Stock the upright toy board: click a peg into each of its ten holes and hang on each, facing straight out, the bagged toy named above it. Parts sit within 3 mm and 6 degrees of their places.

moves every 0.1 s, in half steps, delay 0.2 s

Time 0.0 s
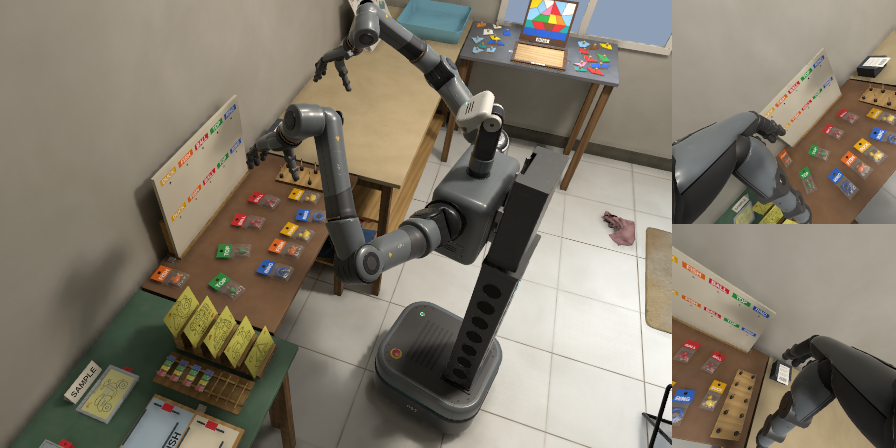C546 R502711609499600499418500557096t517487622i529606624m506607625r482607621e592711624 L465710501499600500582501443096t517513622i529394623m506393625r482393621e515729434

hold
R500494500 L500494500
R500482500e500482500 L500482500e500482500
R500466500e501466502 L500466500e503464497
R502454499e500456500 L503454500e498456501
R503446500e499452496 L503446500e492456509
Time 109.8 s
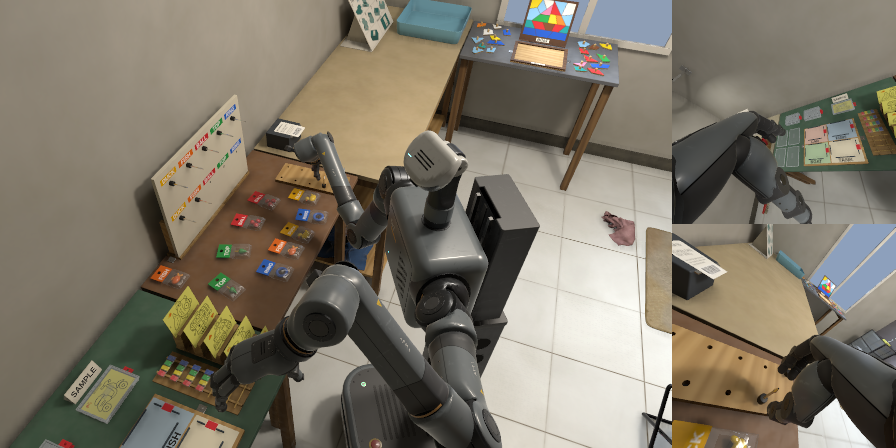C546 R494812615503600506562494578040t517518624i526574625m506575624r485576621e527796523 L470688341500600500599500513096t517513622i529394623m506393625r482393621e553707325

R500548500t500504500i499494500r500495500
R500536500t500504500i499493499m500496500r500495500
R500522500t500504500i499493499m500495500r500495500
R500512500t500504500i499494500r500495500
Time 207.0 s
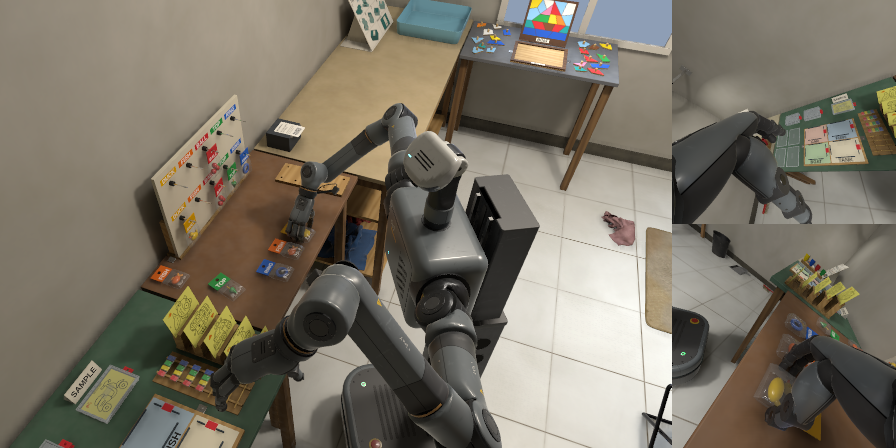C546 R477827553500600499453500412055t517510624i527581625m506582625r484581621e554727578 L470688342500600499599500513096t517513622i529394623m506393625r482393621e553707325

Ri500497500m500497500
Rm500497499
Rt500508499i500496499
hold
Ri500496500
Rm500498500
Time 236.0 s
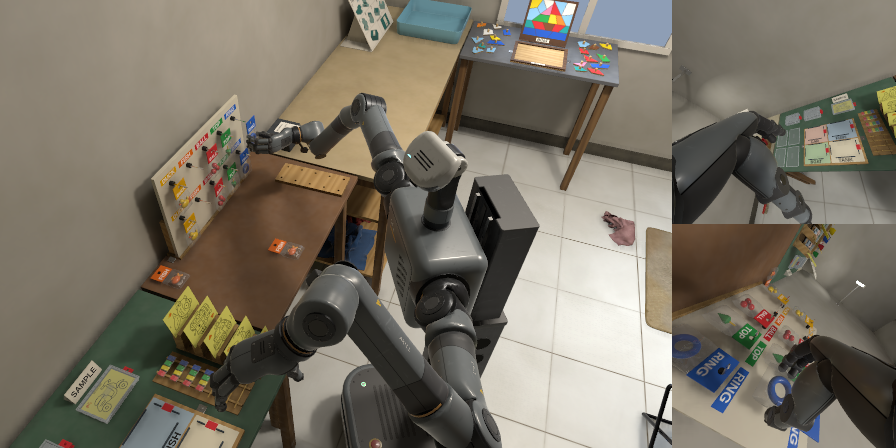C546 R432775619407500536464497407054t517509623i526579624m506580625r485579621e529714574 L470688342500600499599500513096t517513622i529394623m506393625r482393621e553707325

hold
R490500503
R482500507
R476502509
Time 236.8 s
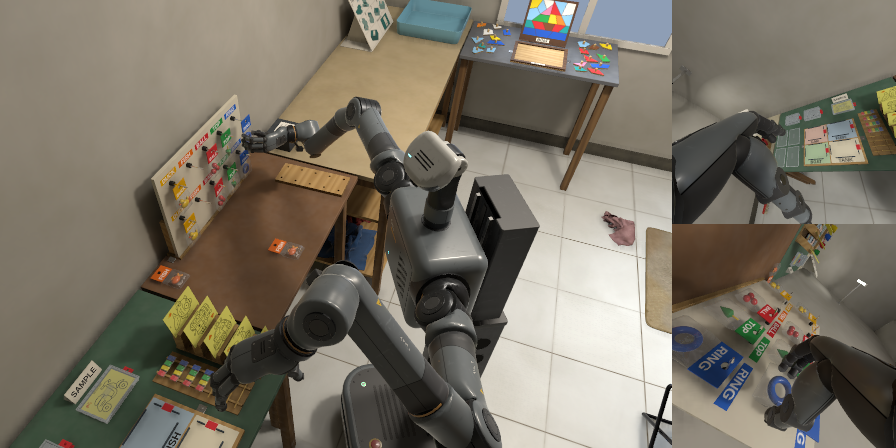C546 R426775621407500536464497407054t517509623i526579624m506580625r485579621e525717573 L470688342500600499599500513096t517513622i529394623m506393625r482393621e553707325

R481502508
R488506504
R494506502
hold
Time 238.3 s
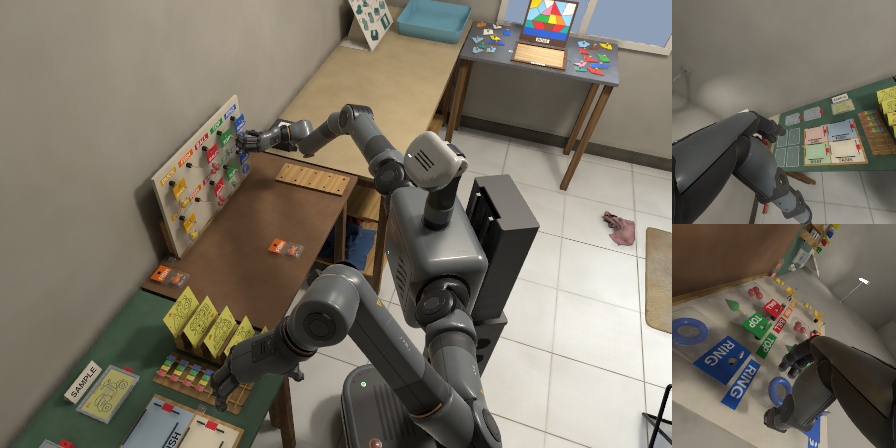C546 R421776623407501537463496407057t517507623i527581625m506581625r484580621e520722572 L470688342500600499599500513096t517513622i529394623m506393625r482393621e553707325

R513498494t500489500i501514500m500514500r499515500
R530498489t500489500i501514500m500514500r499514500
R544502478499502498500t500494500
R547506457493508488500t500498500
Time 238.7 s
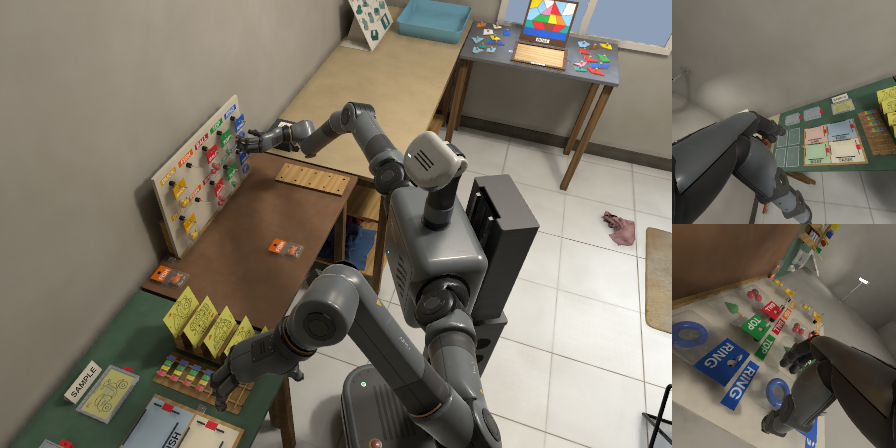C546 R423776622407501537463496407077t517499624i528592625m506593625r483593621e521721573 L470688342500600499599500513096t517513622i529394623m506393625r482393621e553707325

R542512435484516474500
R533516420477520465500
R525520410472518459500
R519522412471516454500
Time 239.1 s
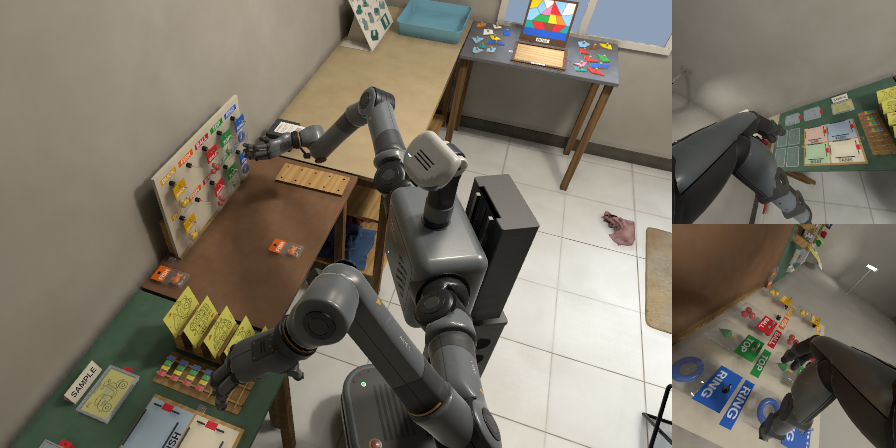C546 R433779612412516545454494411087t517495623i528598625m506599625r483598621e535710574 L470688342500600499599500513096t517513622i529394623m506393625r482393621e553707325

R519524418469514453500
R520524422469508453500
R518522427469504453500
R517520435472502456500e485474491
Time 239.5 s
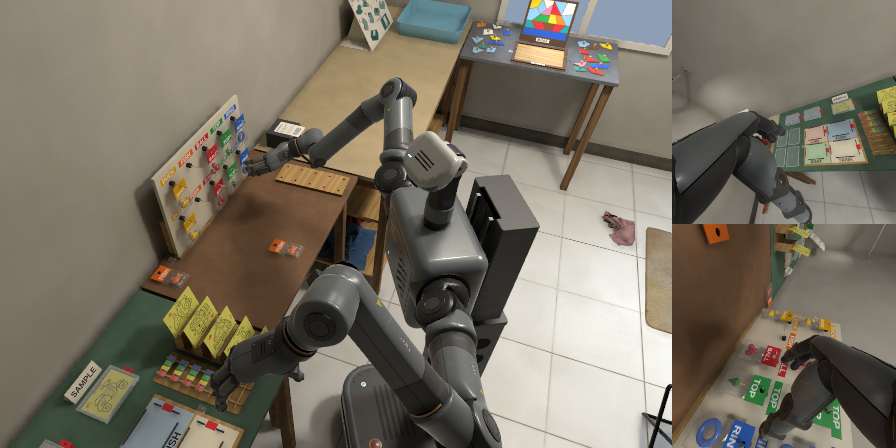C546 R438785593429553546442493419087t517495623i528598625m506599625r483598621e550702572 L470688341500600499599500513096t517513622i529394623m506393625r482393621e553707325

R513520440474500462500e468470490
R512522439474498462500
R512522439474496462500
R515524436473494460500
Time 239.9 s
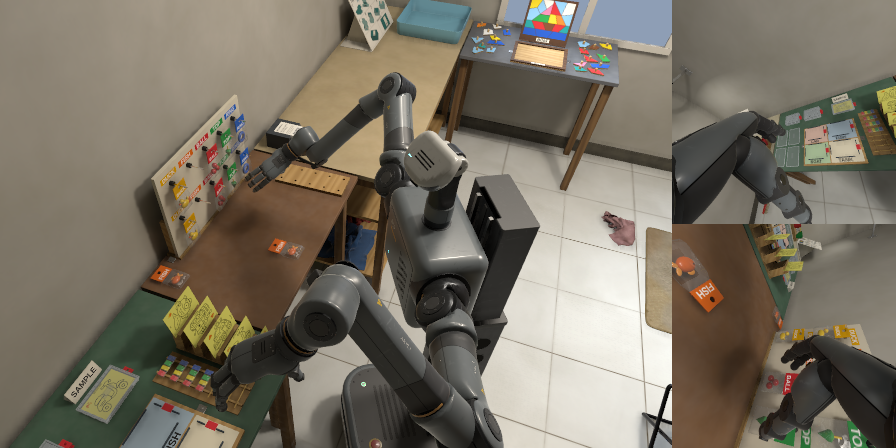C546 R442790578451580534439496421087t517495623i528598625m506599625r483598621e548696570 L470688341500600499599500513096t517513622i529394623m506393625r482393621e554706325

R517526429472488459500
R520530420472482456500
R522532416472478453500
R522534416475478453500
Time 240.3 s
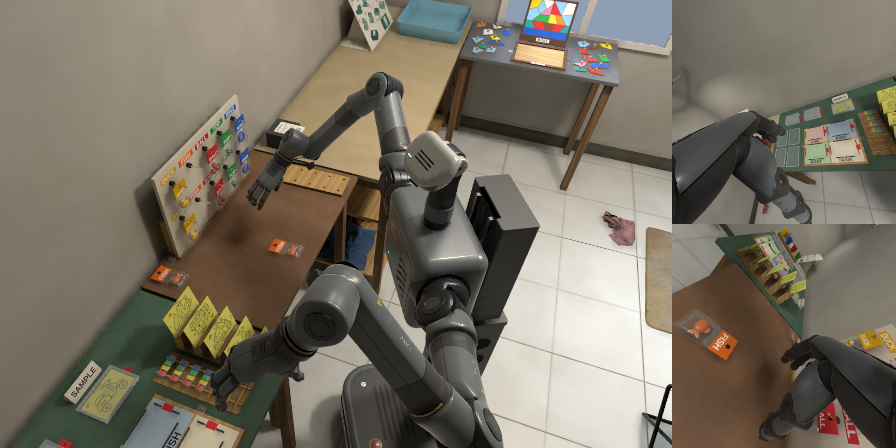C546 R446796563476596514444498417087t517495623i528598625m506599625r483598621e539695569 L470688341500600499599501513096t517513622i529394623m506393625r482393621e554706325

R517542429481478461500
R510550446486482470500
R499552467492488481500
R493548488
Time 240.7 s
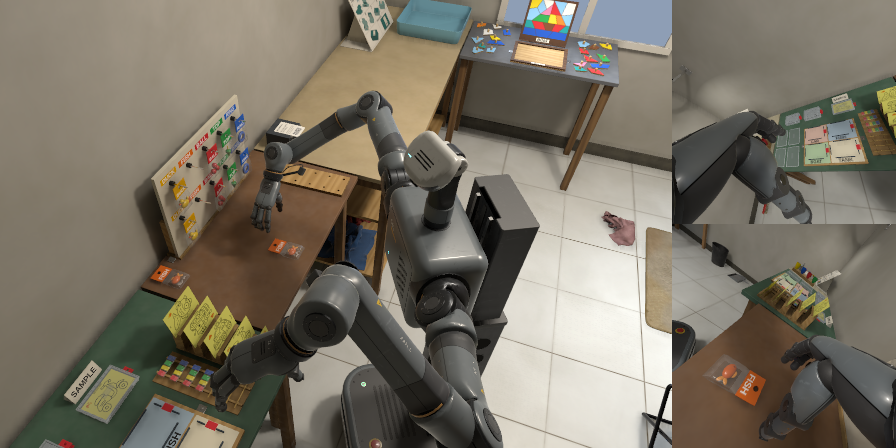C546 R451804545505600497458499409087t517495623i528598625m506599625r483598621e533715575 L470688342500600500599501513096t517513622i529394623m506393625r482393621e554706325

R493528498
hold
hold
hold
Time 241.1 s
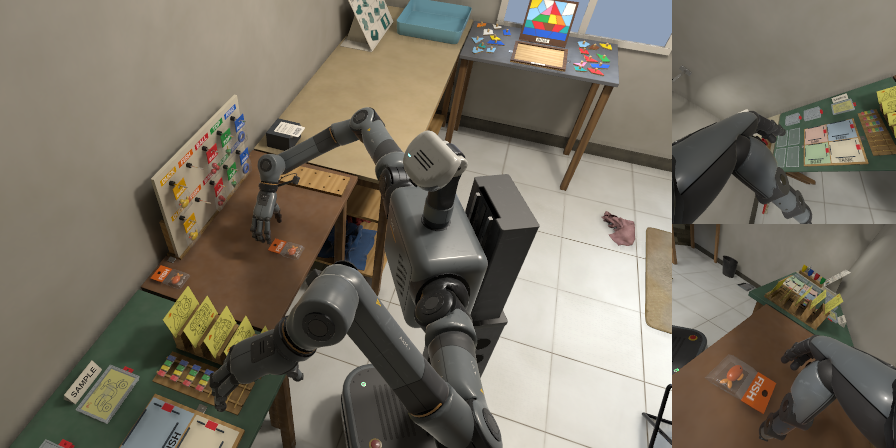C546 R450813542512599495462500408087t517495623i528598625m506599625r483598621e529730576 L470688342500600500599500513096t517513622i529394623m506393625r482393621e554706325

hold
hold
R531512485t500505500i499495500m500496500r500496500
R564524468
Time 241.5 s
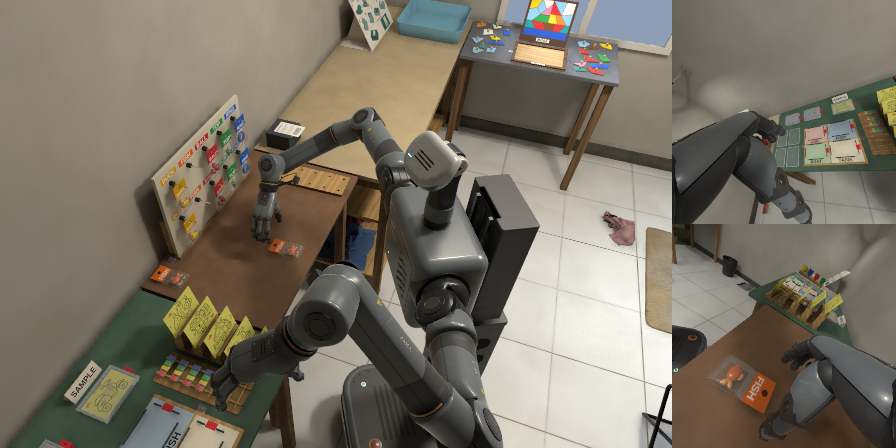C546 R450812542511599495461500408087t517495623i528598625m506599625r483598621e529730576 L470688342500600499599500513096t517513622i529394623m506393625r482393621e554706325

R574534464t500505500i500495500m500496500r500496500
R563540467t500505500i500495500m500496500r500496500
R545546476t500505500i500495500m500496500r500496500
R526544487t500505500i500495500m500495500r500496500
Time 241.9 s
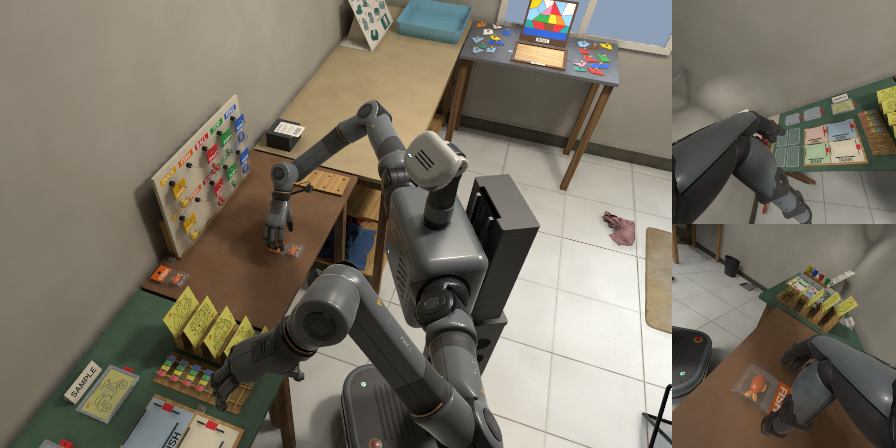C546 R462818536511599495461500408077t517500624i528593625m506595625r483594621e534724576 L471688341500600499599501513096t517513622i529394623m506393625r482393621e553706325

R511532494t500505500i500495500m500495500r500495500
R503520500t500505500i500495500m500495500r500495500
R500508500t500504500i500495500m500495500r500495500
R500504500t500504500i500495500m500495500r500495500
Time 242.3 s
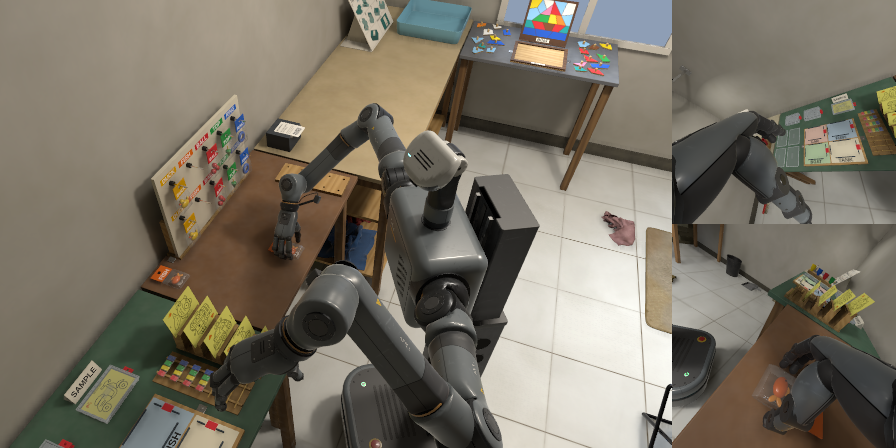C546 R467826533511599495461500408065t517506624i527586625m506589625r484589621e535727577 L470688342500600499599500513096t517513622i529394623m506393625r482393621e554706325

Rt500504500i500495500m500495500r500495500
R500500500t500504500i500495500m500495500r500495500
Rt500499500i500499500m500495500r500495500
Ri500501500m500495500r500499500
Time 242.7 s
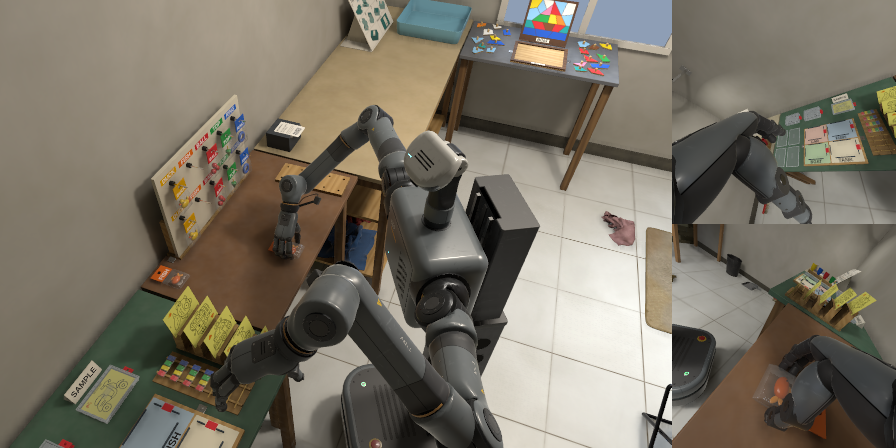C546 R467827533511599495461500408056t517510624i527581625m506583625r484583621e535728577 L470688341500600500599500513096t517513622i529394623m506393625r482393621e554706325

Rt500502500i500499500m500500499
Rt500508500i500497500m500500499r500499500
Rt500511500i500495500
Rt500509500m500498500
Ri500495500m500497500
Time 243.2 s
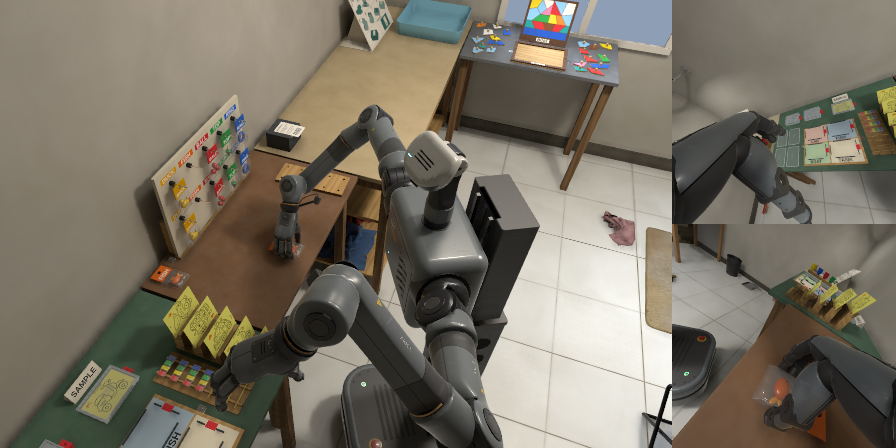C546 R467827533511599495461500408056t517508624i527580625m506581625r484581621e535728577 L470688342500600499599500513096t517513622i529394623m506393625r482393621e554706325

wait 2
R502480499
R503460497498500501500
R497450500498498510500
R490450503492494519500
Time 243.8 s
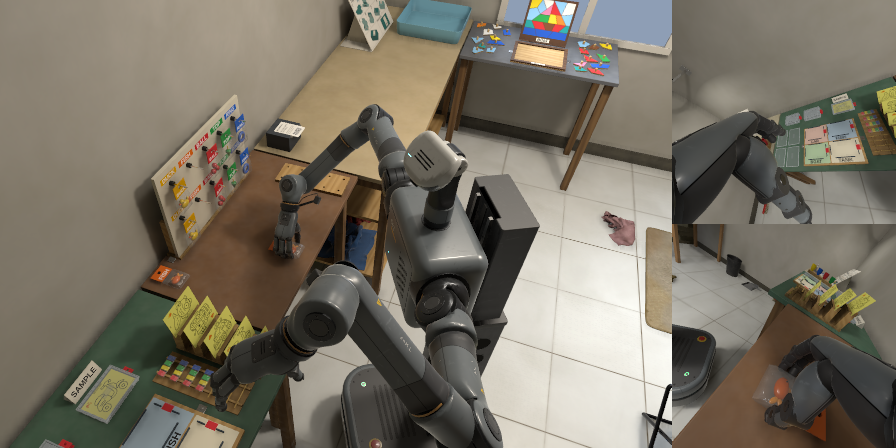C546 R467826533511599495461500408053t517510624i527580625m506581625r484581621e535726577 L470688342500600499599500513096t517513622i529394623m506393625r482393621e554706325

R479466509490490532500e501452492
R469484512487486544500
R461496516489488550500
R460500517492490553500
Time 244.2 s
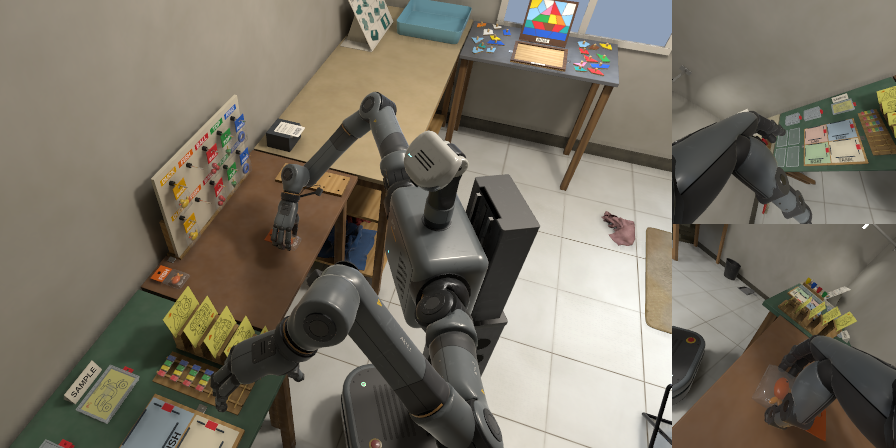C546 R465816534497599490466490406053t517510624i527580625m506581625r484581621e536715575 L470688341500600500599500513096t517513622i529394623m506393625r482393621e554706325

R460500517493492555500
R457500517496496555500
R454500516500500554500
R453500518504504553500
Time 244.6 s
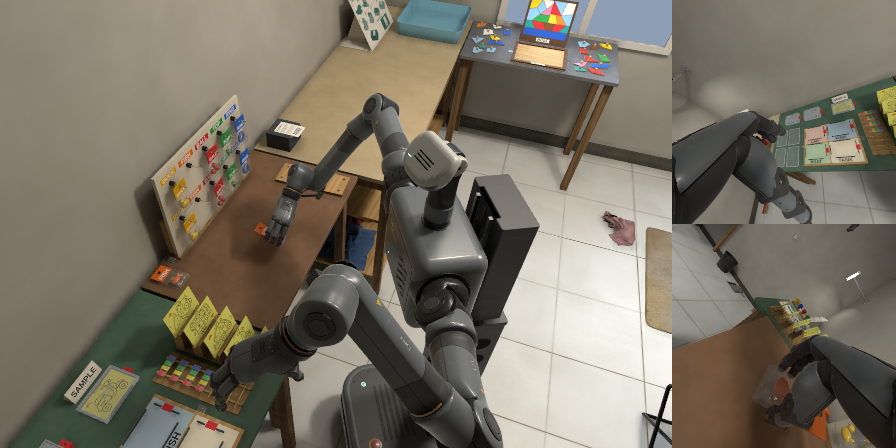C546 R455815537461590482481473406053t517510624i527580625m506581625r484581621e540719577 L470688342500600500599500513096t517513622i529394623m506393625r482393621e554706325

R451502516507508553500
R450502515509510552500
R446500513513514551500
R442500514518520547500
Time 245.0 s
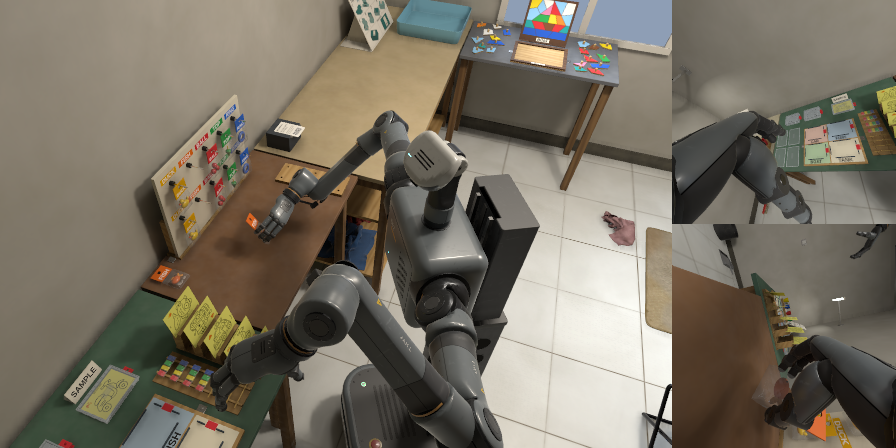C546 R444814541429568485490469405053t517510624i527580625m506581625r484581621e549737578 L470688342500600500599500513096t517513622i529394623m506393625r482393621e554706325

R439500513521524542500
R434500514524528540500
R430498515528530534500
R427498515531532529500
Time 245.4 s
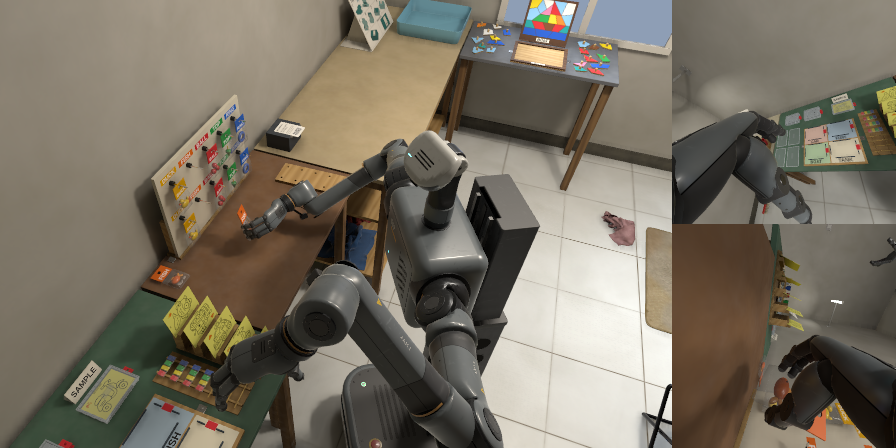C546 R430814545408540503487478403053t517510624i527580625m506581625r484581621e555760571 L470688342500600500599500513096t517513622i529394623m506393625r482393621e554706325

R426498516529530520500
R430498518523524512500
R441496517512512506500
R457498514504504502500
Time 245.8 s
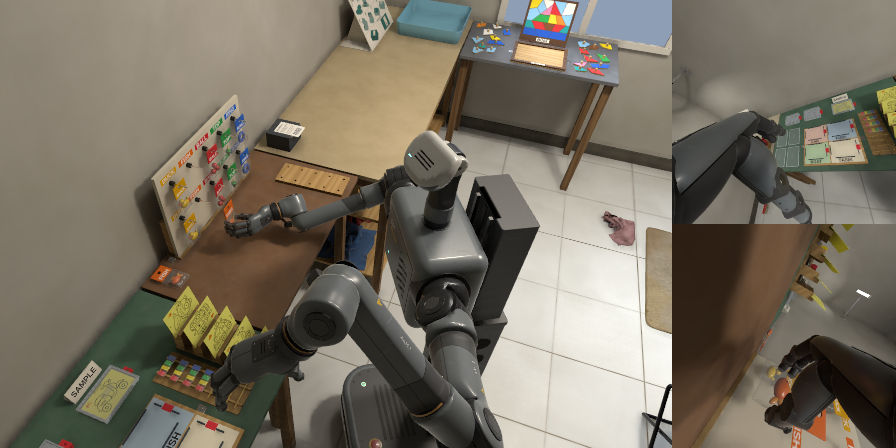C546 R415813550406516530468494405053t517510624i527580625m506581625r484581621e552781557 L470688342500600499599501513096t517513622i529394623m506393625r482393621e554706325

R478498510
hold
R500498500
hold
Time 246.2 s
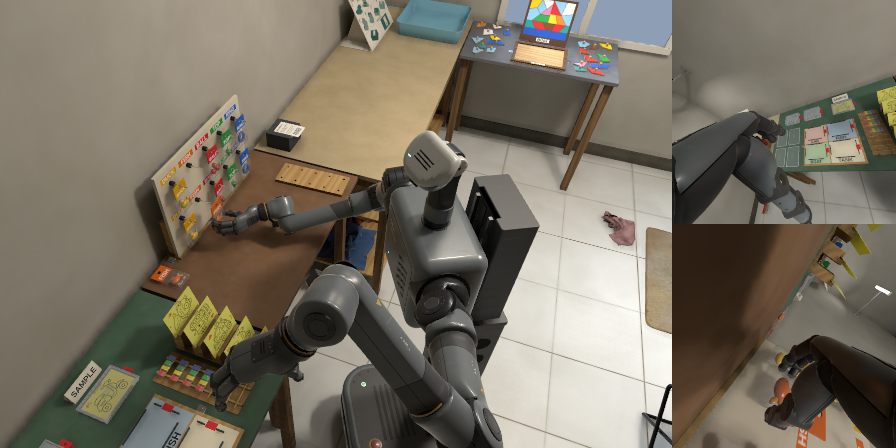C546 R405812553408512536463498407053t517510624i527580625m506581625r484581621e544784553 L470688342500600499599500513096t517513622i529394623m506393625r482393621e554706325

hold
hold
R493500503
R485500507499500498500
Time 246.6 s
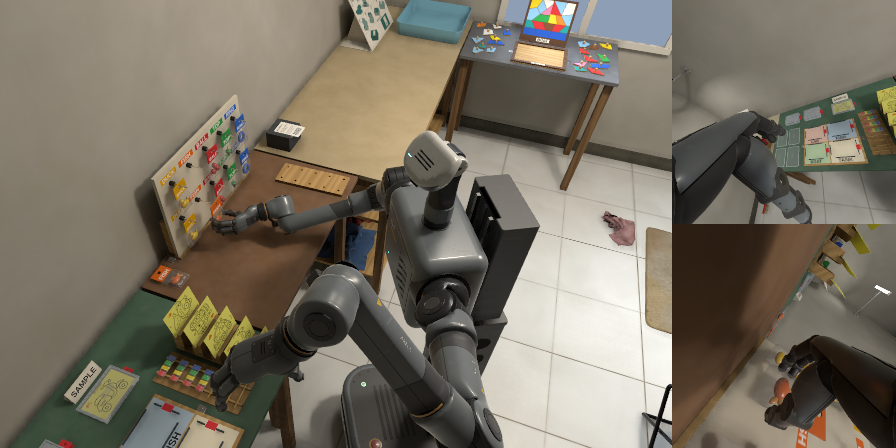C546 R405812553408512536463498407053t517510624i527580625m506581625r484581621e543784553 L470688341500600500599500513096t517513622i529394623m506393625r482393621e554706325

R479500506
R475500507
R475500510
R473500511
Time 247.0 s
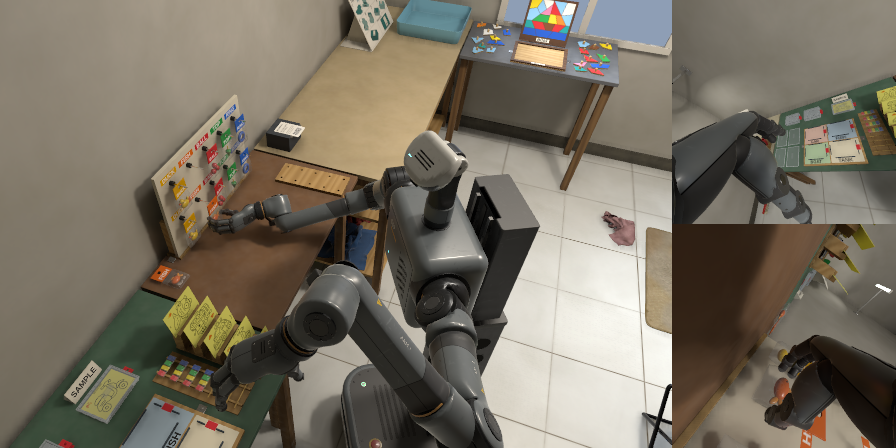C546 R402813555408513536463498407053t517510624i527580625m506581625r484581621e540783553 L470688342500600499599501513096t517513622i529394623m506393625r482393621e554706325

R476502509
R481502508
R489504506
R494504502
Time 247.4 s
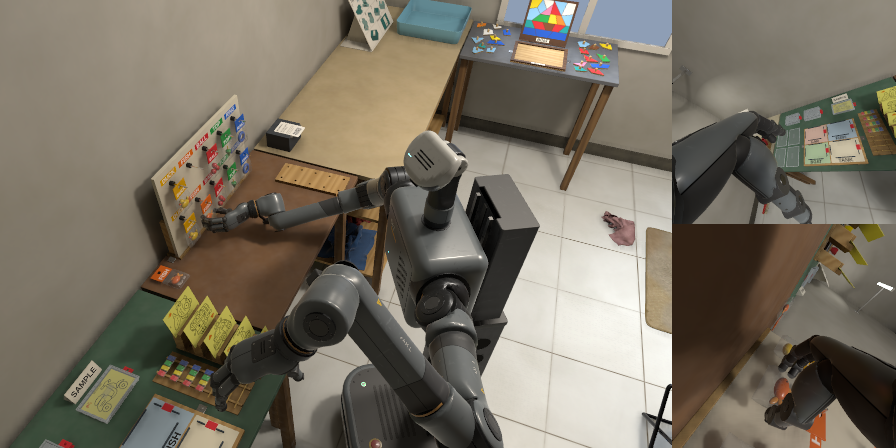C546 R396813557408513536463498407053t517510624i527580625m506581625r484581621e534782553 L470688342500600499599501513096t517513622i529394623m506393625r482393621e554706325

R498504501
hold
hold
hold
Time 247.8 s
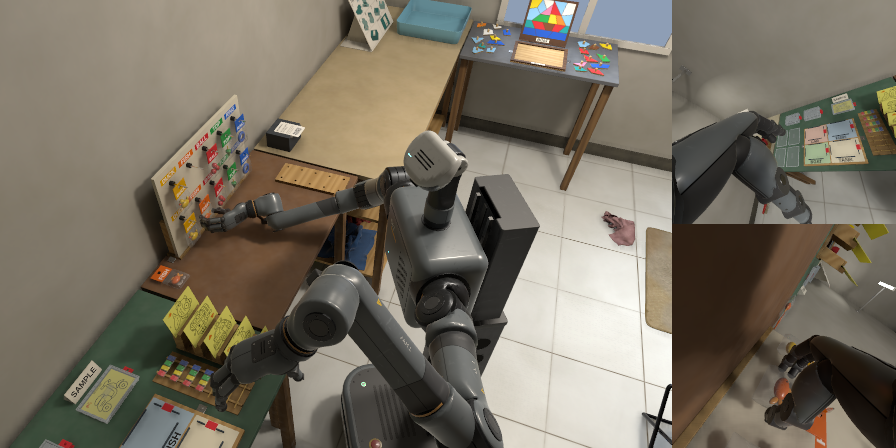C546 R395814557408513536463498407053t517510624i527580625m506581625r484581621e532782553 L470688342500600499599500513096t517513622i529394623m506393625r482393621e554706325

R500500500
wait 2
R500500500t500506499i500497499m500499500
R500502500t500502500i500499500r500499500
R502502499t500499500i500501500m500501500r500501500
Rt500499500i500502500r500502500
R503500500t500499500i500502500m500503500r500503500
R503500500t500498500i500503500m500503500r500503500
R506500498t500495500i501507500m500507500r499506500
R512498490t500489500i501512500m500511500r499511500
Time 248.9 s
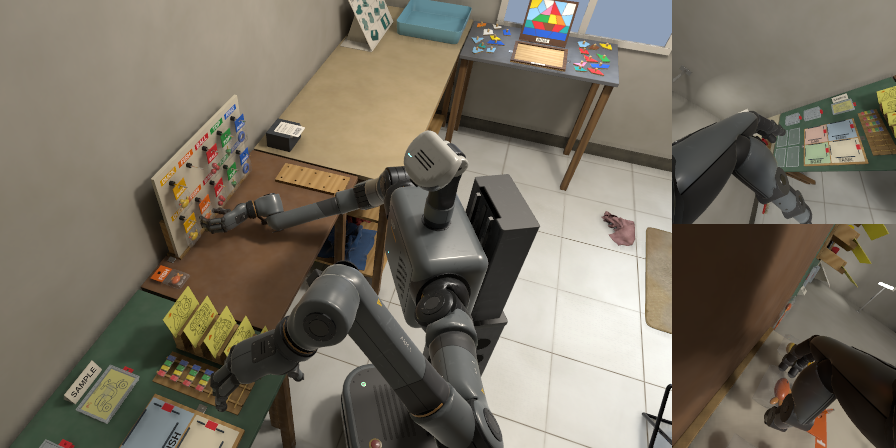C546 R395814557408513536463498407057t516508624i527581625m506582625r484583621e532782553 L470688342500600500599500513096t517513622i529394623m506393625r482393621e554706325

R525496470496504495500t500487500i501515500m500514500r499514500
R537492447491510489500t500491500
R552488422486516483500
R562482401481520477500i500501500
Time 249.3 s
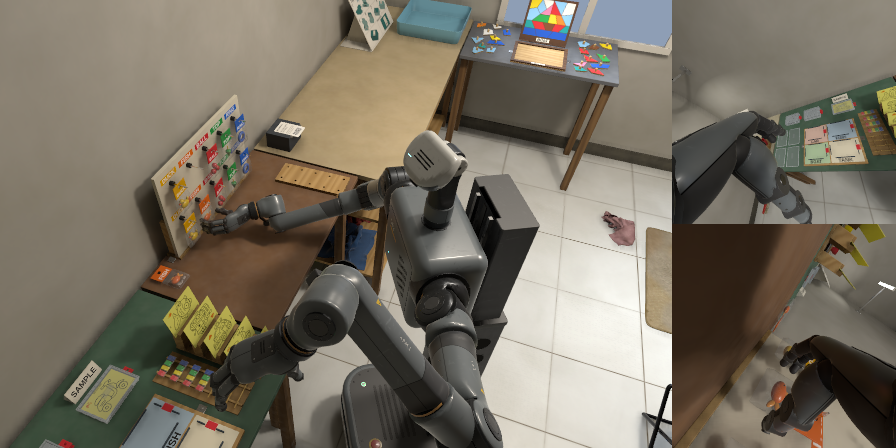C546 R398814554408515537462497407078t516499624i528593625m506593625r483594622e536783552 L470688342500600499599500513096t517513622i529394623m506393625r482393621e554706325

R552478389478518469500
R532474387475514463500e500516477
R498476396474508459500
R466480410475500453500
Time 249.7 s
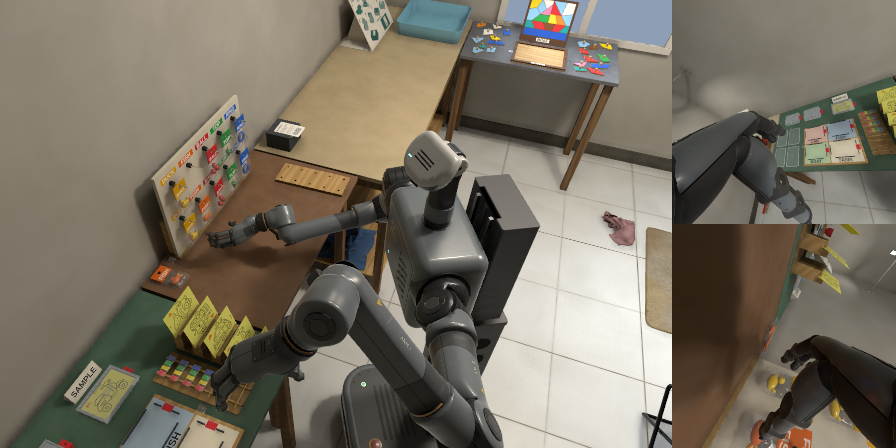C546 R410811534418536545450493414088t516495624i528599625m506599625r483599621e548790545 L471688341500600499599500513096t517513622i529394623m506393625r482393621e554706325

R430482426477492452500e361454519
R402482443479488452500e342438502
R385482459483482457500e337422483
R376484474485478463500e344414459
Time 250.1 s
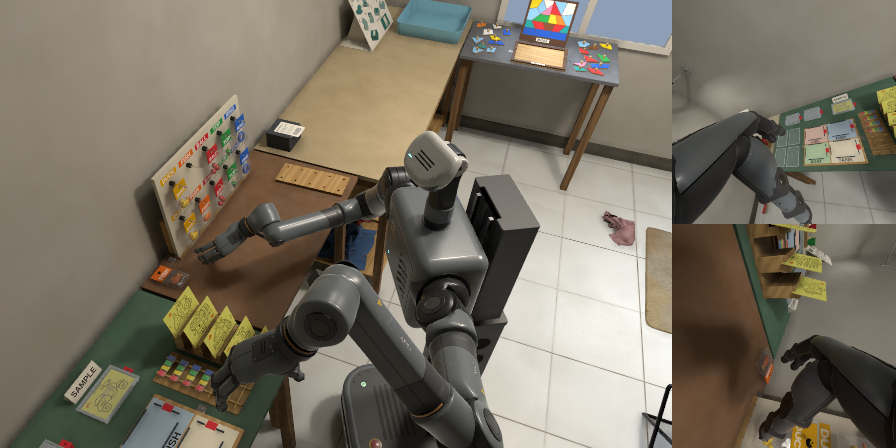C546 R404807513436568536447495416088t516495624i528599625m506599625r483599621e528786547 L471688342499600499599501513096t517513622i529394623m506393625r482393621e553707325

R391496486487480472500e369422439
R408510492491484479500
R439526498493490488500
R470536501
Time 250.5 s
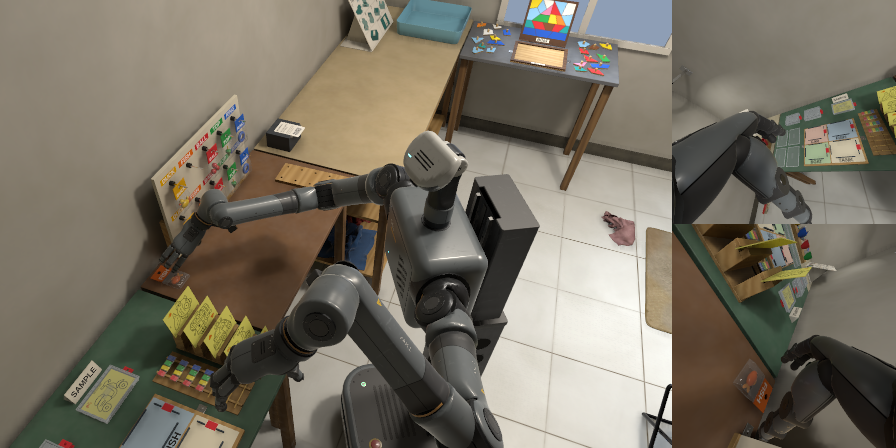C546 R380806506454587520459500409088t516495624i528599625m506599625r483599621e496769538 L470688341500600499599501513096t517513622i529394623m506393625r482393621e554706325

R489532506
R497514505
hold
hold
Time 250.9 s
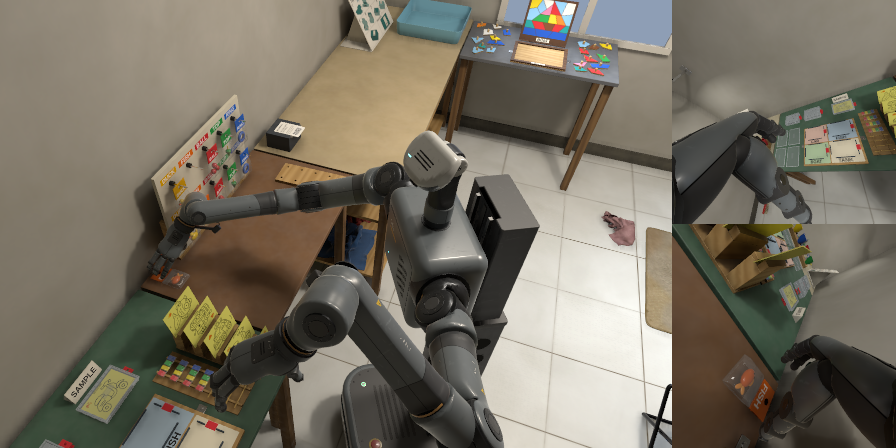C546 R371812505458590515463499407088t516495624i528599625m506599625r483599621e486762528 L470688341500600499599501513096t517513622i529394623m506393625r482393621e554706325

hold
R506514495t500503500i500497500m500497500r500497500
R511530491t500504500i500496500m500495500r500496500
R511542488502500499500t500504500
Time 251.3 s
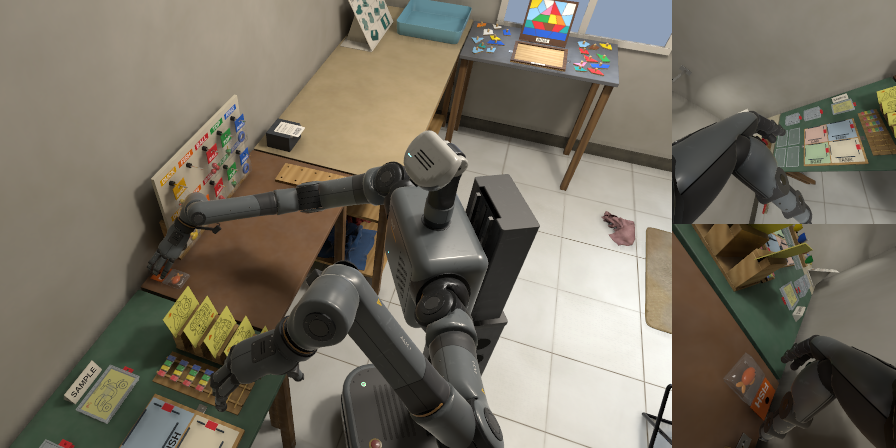C546 R371812506458589516463499407088t516495624i528599625m506599625r483599621e486762528 L470688341500600500599500513096t517513622i529394623m506393625r482393621e554706325

R510544490t500504500i500497500m500495500r500496500
R508546491t500504500i500496500m500495500r500496500
R505542496m500495500r500496500
R502530499t500503500i500497500m500495500r500496500
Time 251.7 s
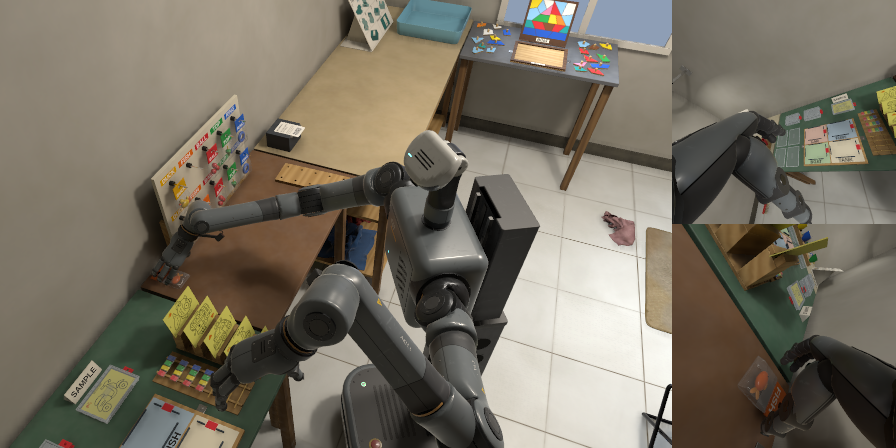C546 R373820503459590516463499407078t517499624i528594625m506594625r483595621e487766527 L470688342500600499599501513096t517513622i529394623m506393625r482393621e554706325

R502520499t500503500i500497500m500495500r500496500
R500510500t500503500i500496500m500495500r500496500
Rt500503500m500495500r500496500
Rt500503500i500496500m500495500r500496500
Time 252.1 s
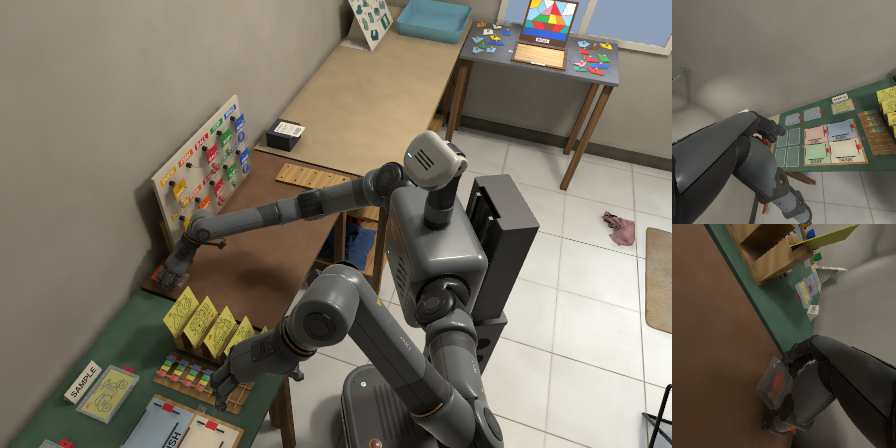C546 R374827503458590516463500407069t517503624i528590625m506587625r484590621e487767524 L470688342500600499599500513096t517513622i529394623m506393625r482393621e554706325

Rt500503500i500496500m500495500r500496500
Rt500503500i500496500m500495500r500495500
Rt500503500i500495500m500495500r500495500
Rt500503500m500495500r500495500
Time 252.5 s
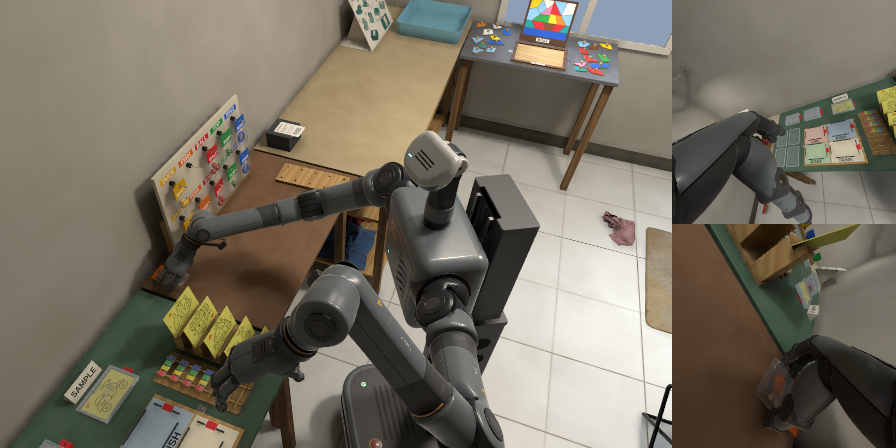C546 R374827502458589516463499407062t517507624i527588625m506581625r484585621e487767524 L470688341500600500599501513096t517513622i529394623m506393625r482393621e554706325

Rt500499500i500495500m500499500r500495500
Ri500495500r500495500
Ri500495500r500495500
Ri500495500r500494500
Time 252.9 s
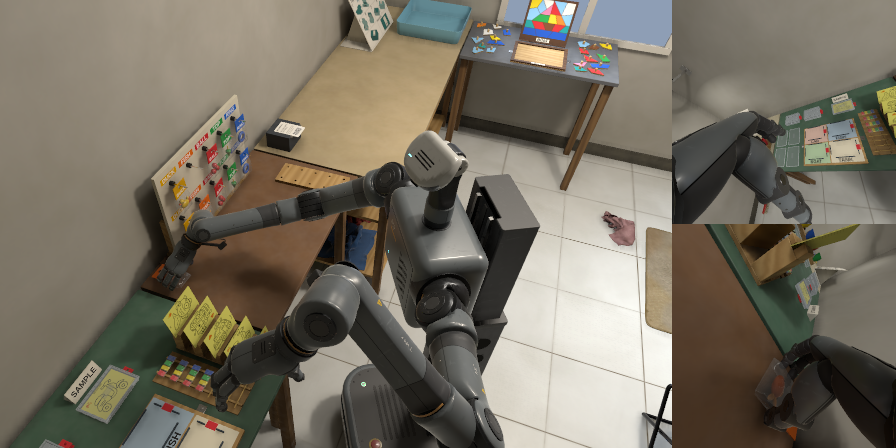C546 R374827502458589516463499407057t517508624i527585625m506578625r485579621e487767524 L471688341500600500599501513096t517513622i529394623m506393625r482393621e554706325

Ri500495500r500494500
Ri500495500r501494500
Ri500495500r501494500
Ri500495500r501494500
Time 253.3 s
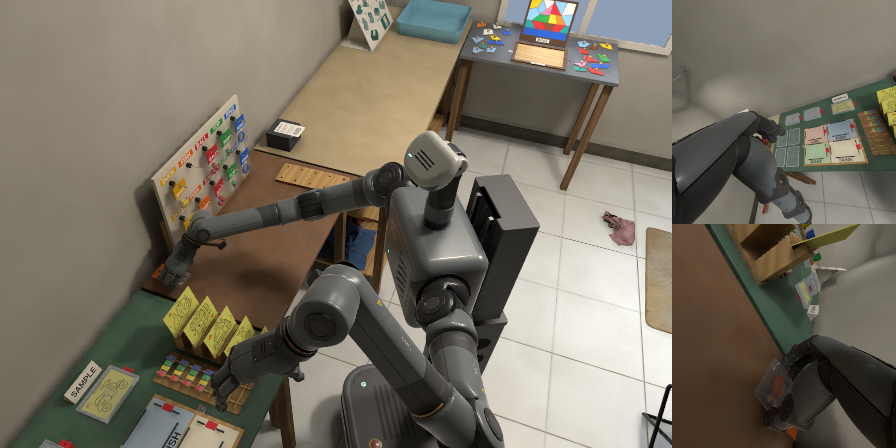C546 R374827502458589516463499407057t517507624i527581625m506578625r485572621e487767524 L470688341500600500599501513096t517513622i529394623m506393625r482393621e554706325

Ri500495500r501494500
Rt500502500i500499500m500499500r499506500
Rt500507500i500498500m500498500
Rt501509499i500497499m500497499
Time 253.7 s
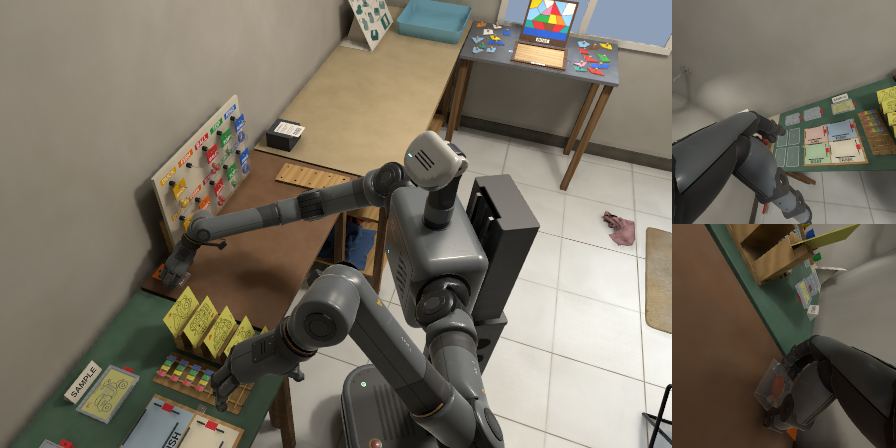C546 R374827503458589516463499407056t517506624i526578625m506578625r486565621e487767524 L470688341500600500599501513096t517513622i529394623m506393625r482393621e554706325

Rt501508500
Rt501509500i499493499m500495499r500499500
R501500502r500498500
R503482500
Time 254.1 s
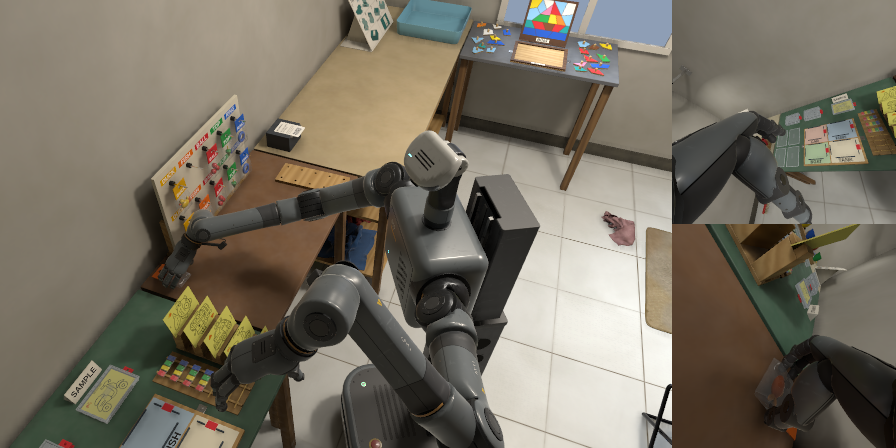C546 R374828503458589516462499407053t517508624i526579624m506578625r485572621e487767524 L470688342500600500599501513096t517513622i529394623m506393625r482393621e554706325

R509460498
R528440487
R556434478
R587442471
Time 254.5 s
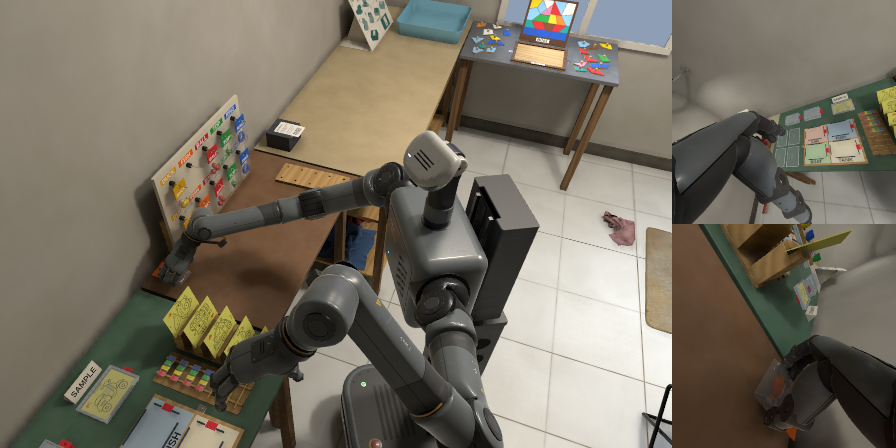C546 R375824503459590516462500407053t517508624i526577624m506576625r485571621e488767527 L470688342500600500599500513096t517513622i529394623m506393625r482393621e554706325

R605454471500500503500
R591460498499502521500
R565462530500502541500
R543462553503502552500
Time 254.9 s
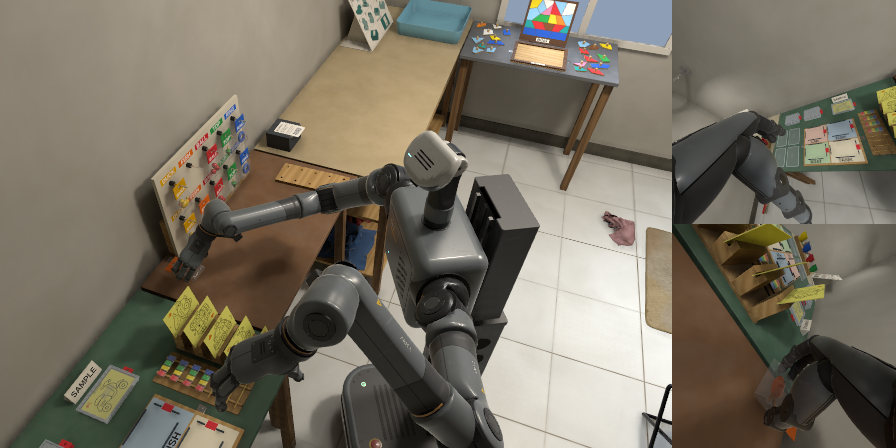C546 R392811497457589517462499407053t517508624i526577624m506576625r485571621e502774541 L470688341500600500599500513096t517513622i529394623m506393625r482393621e554706325

R530460566506502555500
R523460569508502555500
R520462569514504556500
R520464569518506555500
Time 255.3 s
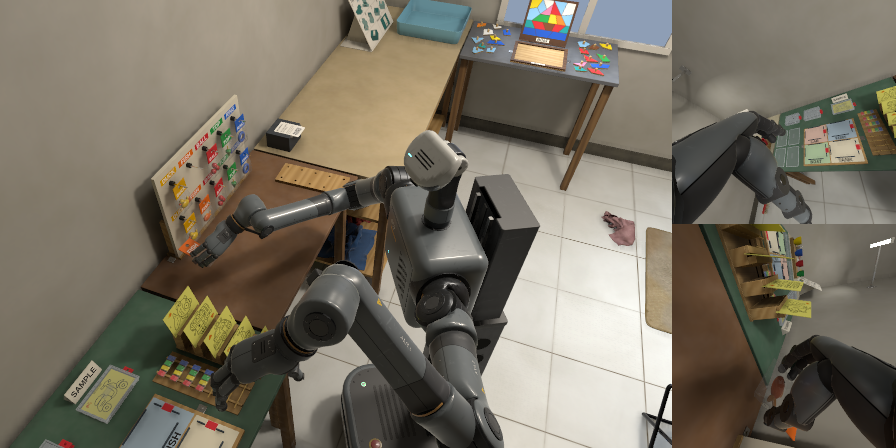C546 R401803505433572519462489408053t517508624i526577624m506576625r485571621e525780551 L470688342500600500599500513096t517513622i529394623m506393625r482393621e554706325

R520464569520506553500
R517466569523506554500
R517468569524506552500
R517468569527506550500
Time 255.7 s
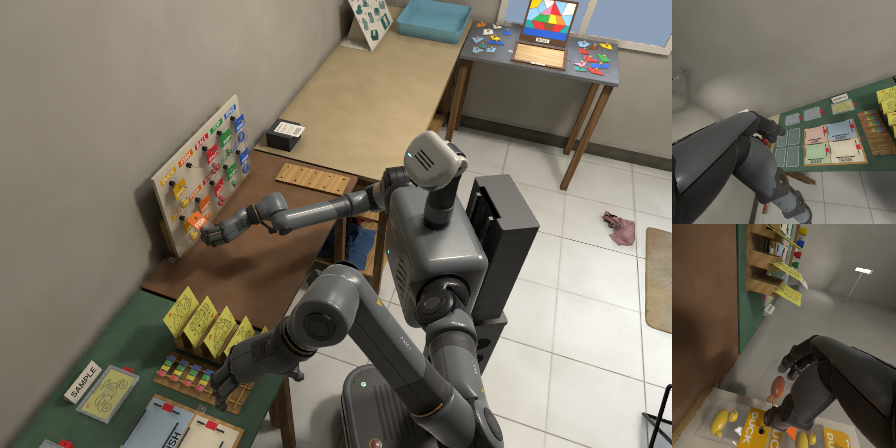C546 R406792522410533528465485407053t517508624i526577624m506576625r485571621e542785552 L470688341500600500599500513096t517513622i529394623m506393625r482393621e554706325

R516468567530508550500
R513470567532508549500
R510470566532506546500
R501474561527504540500e487496506
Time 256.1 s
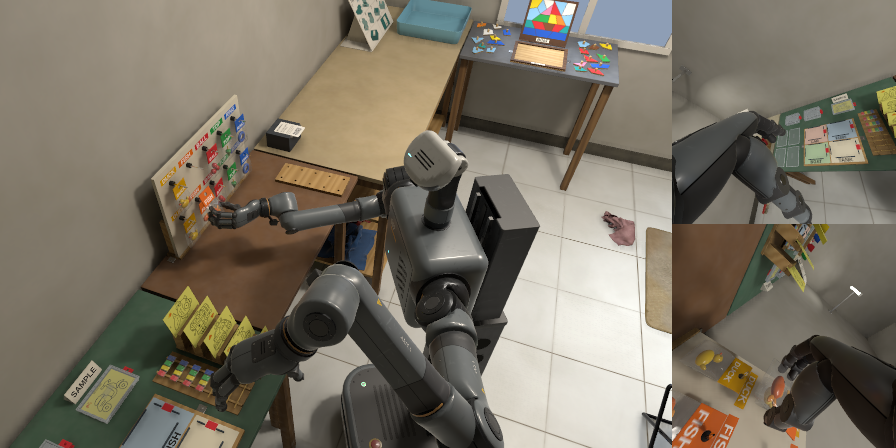C546 R409783536406492534466491406053t517508624i526577624m506576625r485571621e551788548 L470688342500600500599500513096t517513622i529394623m506393625r482393621e554706325

R489480553521504532500e473494509
R475486539512504518500
R468494524
R478498510
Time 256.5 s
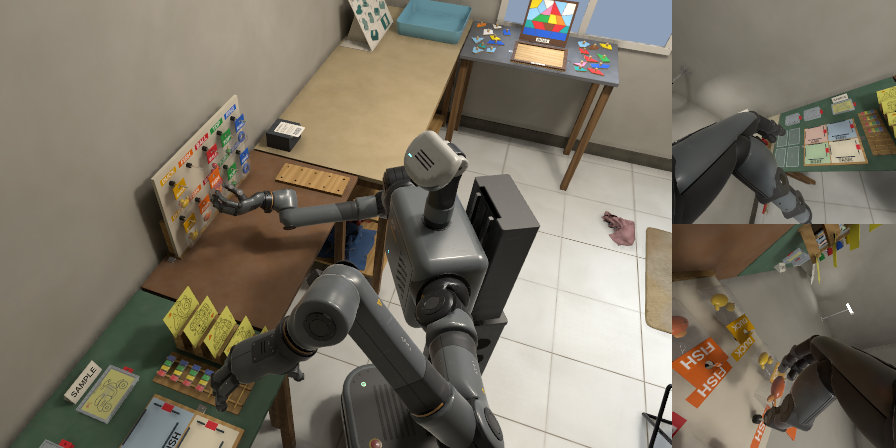C546 R410776549415458532465500406053t517508624i526577624m506576625r485571621e548788549 L470688342500600500599501513096t517513622i529394623m506393625r482393621e554706325

hold
Rt500510500i500495500
hold
hold
